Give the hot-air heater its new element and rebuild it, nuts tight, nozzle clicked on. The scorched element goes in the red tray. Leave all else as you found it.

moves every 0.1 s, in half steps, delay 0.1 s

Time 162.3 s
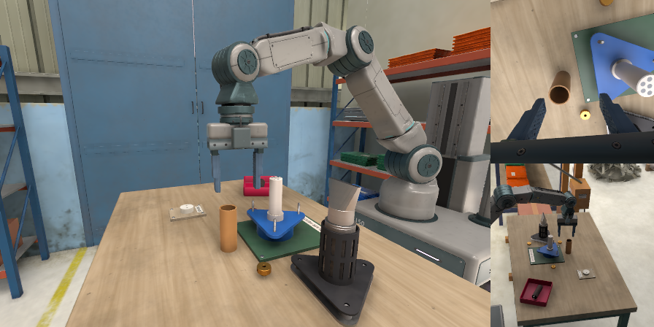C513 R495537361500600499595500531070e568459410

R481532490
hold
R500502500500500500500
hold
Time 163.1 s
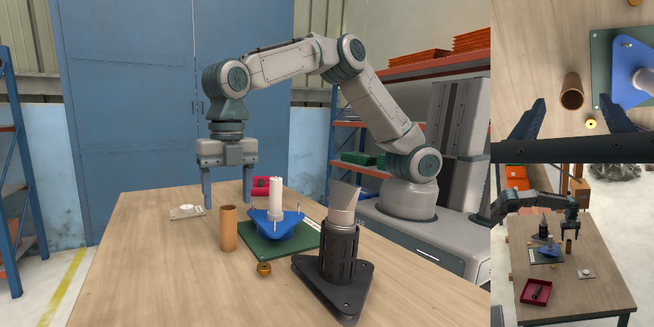C513 R491545359500600500593500538070e562464408

R503542500
R503526500
hold
hold
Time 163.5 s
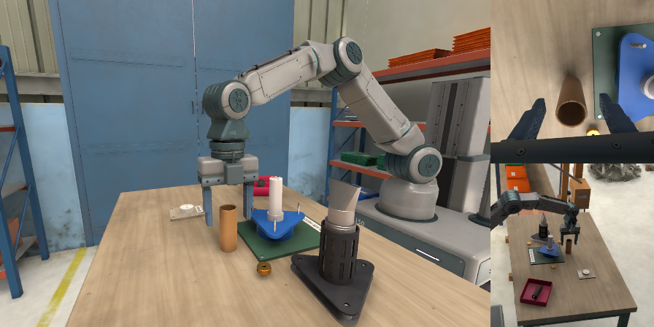C513 R492553359500600500593500537070e560466408

R500498500500500500461
hold
R500500500
hold
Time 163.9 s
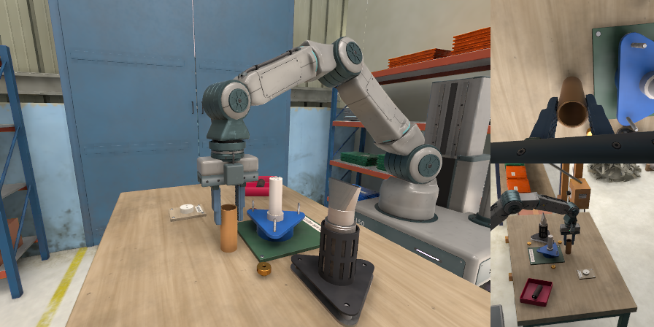C513 R492552359500600500593500537035e560466408

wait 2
R500482500
R501458501
R507428505
R515408508
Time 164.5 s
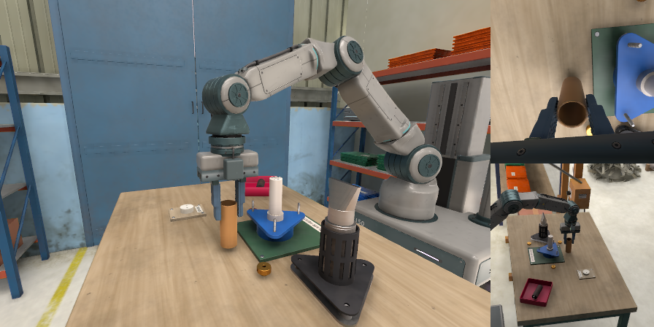C513 R492548359500600500593500537035e561465408

R529394514
R543390521
R555394529
R566406532
